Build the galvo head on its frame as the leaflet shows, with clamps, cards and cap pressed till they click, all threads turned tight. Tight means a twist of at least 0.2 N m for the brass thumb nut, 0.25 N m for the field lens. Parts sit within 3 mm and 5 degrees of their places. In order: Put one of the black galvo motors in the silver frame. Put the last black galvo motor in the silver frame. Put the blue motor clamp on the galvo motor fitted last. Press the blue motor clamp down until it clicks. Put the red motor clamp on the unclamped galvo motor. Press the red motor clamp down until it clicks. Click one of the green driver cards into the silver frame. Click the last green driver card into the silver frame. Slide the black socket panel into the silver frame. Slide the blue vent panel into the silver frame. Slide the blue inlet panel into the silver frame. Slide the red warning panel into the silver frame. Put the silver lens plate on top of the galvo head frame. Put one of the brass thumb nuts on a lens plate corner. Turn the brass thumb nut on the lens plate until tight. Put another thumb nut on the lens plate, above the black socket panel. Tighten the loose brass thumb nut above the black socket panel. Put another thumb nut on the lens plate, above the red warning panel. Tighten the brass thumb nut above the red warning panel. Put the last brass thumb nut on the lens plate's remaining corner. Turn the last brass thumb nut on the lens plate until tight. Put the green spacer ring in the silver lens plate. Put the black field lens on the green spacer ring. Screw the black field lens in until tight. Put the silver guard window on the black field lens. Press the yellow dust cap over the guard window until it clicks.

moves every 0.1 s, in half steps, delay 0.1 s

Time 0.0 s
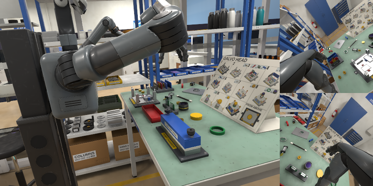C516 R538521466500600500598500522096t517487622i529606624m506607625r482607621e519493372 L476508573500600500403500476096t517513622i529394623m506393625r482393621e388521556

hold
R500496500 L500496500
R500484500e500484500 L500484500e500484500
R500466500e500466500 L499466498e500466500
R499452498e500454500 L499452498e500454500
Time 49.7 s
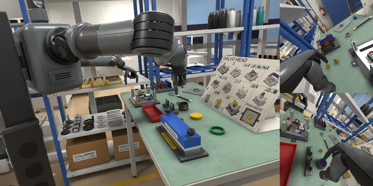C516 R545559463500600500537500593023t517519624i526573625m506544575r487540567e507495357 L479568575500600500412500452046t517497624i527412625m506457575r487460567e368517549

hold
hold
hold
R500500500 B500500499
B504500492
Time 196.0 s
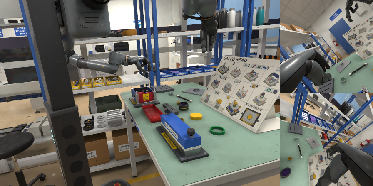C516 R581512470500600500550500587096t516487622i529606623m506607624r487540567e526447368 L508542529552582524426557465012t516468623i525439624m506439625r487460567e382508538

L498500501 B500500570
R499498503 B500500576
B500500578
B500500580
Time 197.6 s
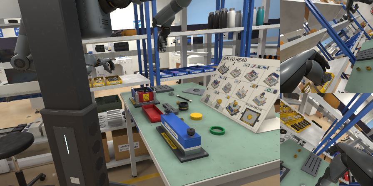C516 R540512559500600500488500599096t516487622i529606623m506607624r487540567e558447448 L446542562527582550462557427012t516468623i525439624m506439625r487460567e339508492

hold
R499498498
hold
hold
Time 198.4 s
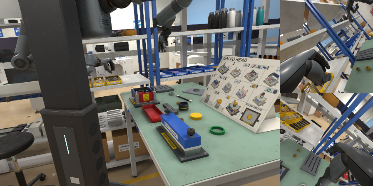C516 R541513559500600500491500600096t517488622i529605624m506605624r487540567e558447447 L447542562527582550462557428012t516468623i525439624m506439625r487460567e340508492

R553560496500534500500t500510501i499489500m500487500
R565574494500542500500t500512500i499488500m500487500
R574580494502546499500t500507500i500497500m500498500
R574582494501548497500t500510500i500496500m500497500r500500499
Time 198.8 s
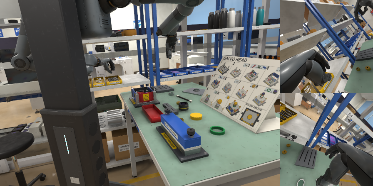C516 R551525558499600499513501599075t517500623i528592625m506591624r487540567e558454447 L447542562527582550462557428012t516468623i525439624m506439625r487460567e340508492

R573584492499548498500t500502500i500498500m500498500r500499500
R574584494499548498500t500504500i500495500m500495500r500500501
R574582494501548497500t500501500i500499500m500499500r500500501
R574582494501548497500t501513500i500494500m500495500r500501499
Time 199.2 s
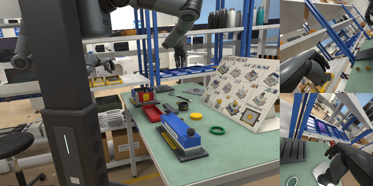C516 R569545557500600499550501587063t517507623i527587625m506587624r487540567e555469448 L447542562527582550462557428012t516468623i525439624m506439625r487460567e340508492

R574584494499548498500t500502500i500498500m500498500r500500499
R574584496499548498500t500508500i500495500m500495500
R574582496501548497500t499495500i500501500m500499500r500500501e467556550
R568576496501546497500i500501500
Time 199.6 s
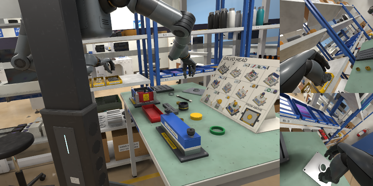C516 R585563555499600499577501564052t517514624i527583625m506583624r487540566e549483454 L447542562527582550462557428012t516468623i525439624m506439625r487460567e340508492

R560566496501540497500t500495500i500501500m500501500
R543548497499528498500
R527530500500518500500
R513512500
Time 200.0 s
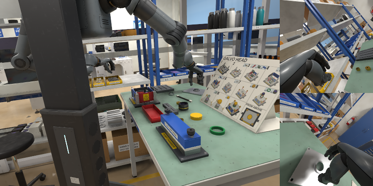C516 R597575554500600499591501542057t517510624i527584625m506584624r487541567e542492465 L447542562527582550462557428012t516468623i525439624m506439625r487460567e340508492

hold
R500498500501502497500
R500500500
R500500500500500500500
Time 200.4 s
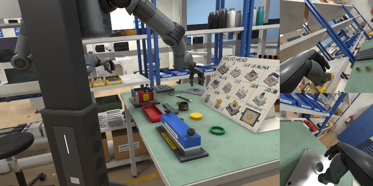C516 R598576555500600500592500539058t517510624i527584625m506584624r487541567e541493468 L447542562527582550462557428012t516468623i525439624m506439625r487460567e340508492

hold
hold
R501524504
R504548507
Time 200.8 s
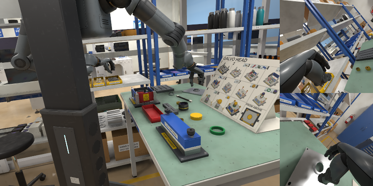C516 R598576555500600500592500540058t517510624i527584625m506584624r487541567e541493468 L447542562527582550462557428012t516468623i525439624m506439625r487460567e340508492

R502548508
R501536504501500497500
R498518501
R499504498
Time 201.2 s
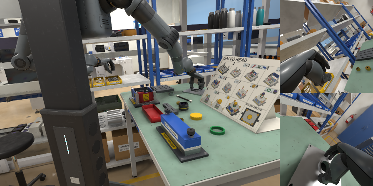C516 R598586556501600500592499539058t517510624i527584625m506584624r487541567e536496475 L447542563527582550462557427012t516468623i525439624m506439625r487460567e340508492

hold
R499500498
hold
Rt500503500i500497500m500497500
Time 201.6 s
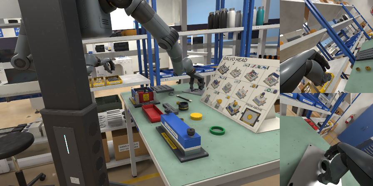C516 R598586556501600501592499540058t517510624i527584625m506584624r487541567e535497475 L447542562527582550462557428012t516468623i525439624m506439625r487460567e340508492

Rt500505500i500495500m500495500
Rt500505500
Rt500505500i500495500m500495500
Rt500504500i500495500m500495500
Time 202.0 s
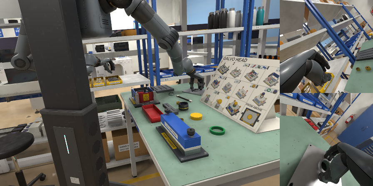C516 R598586556501600501592499540049t517514624i527580625m506579624r487541567e535497475 L447542562527582550462557428012t516468623i525439624m506439625r487460567e340508492

Rt500504500i500495500m500495500
Rt500504500i500495500m500495500
Rt500499500i500495500m500495500
Ri500495500m500501500
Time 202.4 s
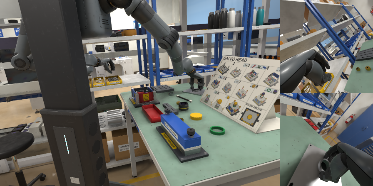C516 R598586556501600501592499540041t517517624i526574625m506574625r487541567e535497475 L447542562527582550462557428012t516468623i525439624m506439625r487460567e340508492

Rt500504499i500499499m500499499r500500499
Rt501513498i500497499m500496498r500500497
Rt501519497i500495499m500493498
Rt501518497i499493499m500492498r500500497
Rr500500497
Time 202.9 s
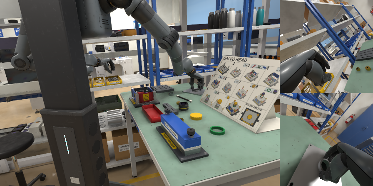C516 R598586555501600501592499540038t517518623i526573624m506573624r487541565e535497475 L447542562527582550462557428012t516468623i525439624m506439625r487460567e340508492

Ri499491498m500491498r500500497
Rr500500497
Rr500500497
R500496500
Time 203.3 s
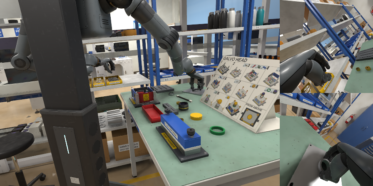C516 R598586556501600501592499539038t517518623i526572624m506573624r487541561e535497475 L447542562527582550462557428012t516468623i525439624m506439625r487460567e340508492

R500482500t502517497r500501497
R500462500
R496434501500498500500
R485412500498492501500r500501499e544466447
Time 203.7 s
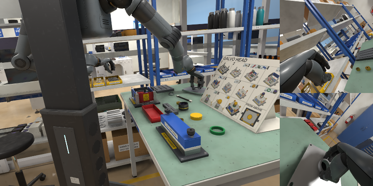C516 R598581556501600501592499540038t517518623i526572624m506573624r487542558e537496472 L447542563527582550462557427012t516468623i525439624m506439625r487460567e340508492

R460416500498480501500e543462436
R432434498500468500500e534466435
R410454499500456500500e527468437
R399466500501448502500e521470447
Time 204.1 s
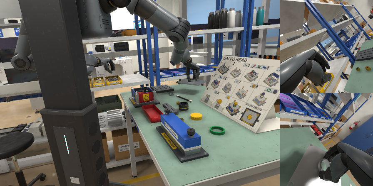C516 R588566555501600500584499555038t517518623i526572624m506573624r486542557e545489460 L447542562527582550461557428012t516468623i525439624m506439625r487460567e340508492

R393472498501446502500e519470454
R393472498501446502500e518466465
R391472498501444502500e517464474
R391472498501444502500e516464483
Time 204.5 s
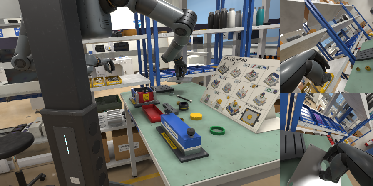C516 R566561555501600500556499583038t517518623i526572624m506573624r486542557e549483449 L447542562527582550462557428012t516468623i525439624m506439625r487460567e340509492

R391472498501444502500
R393470500501444502500
R393472500501444502500
R391472500500444500500
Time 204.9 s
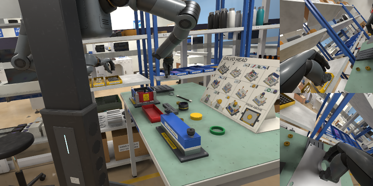C516 R543556554501600501518499598038t517518623i526572624m506573624r486542557e552476447 L447542562527582550462557428012t516468623i525439624m506439625r487460567e340508492

R393472500498446501500
R391470500501446502500
R397472498501444502500
R403474492501444502500
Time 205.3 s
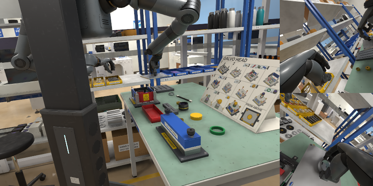C516 R520551554501600501478499597038t517518623i526572624m506573624r486542557e555470451 L447542562527582550462557428012t516468623i525439624m506439625r487460567e340508492

R416478486501444502500
R428484478498444501500
R445490471498442501500
R458494465501442502500
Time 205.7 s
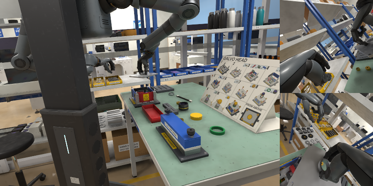C516 R503547550500600500440500580038t517518623i526572624m506573624r486542557e557464458 L447542562527582550462557428012t516468623i525439624m506439625r487460567e340508492

R474500456501442502500
R487504450500442500500
R497508442498442501500
R504510438499440503500
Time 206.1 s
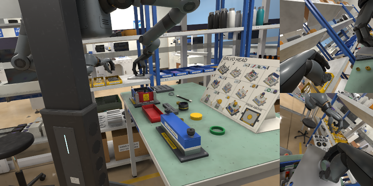C516 R498548540500600501412500548038t517518623i526572624m506573624r486542557e558457463 L447542562527582550462557428012t516468623i525439624m506439625r487460567e340508492

R508514439501442502500
R508520445500446500500
R507540460498462501500
R503554476498478501500
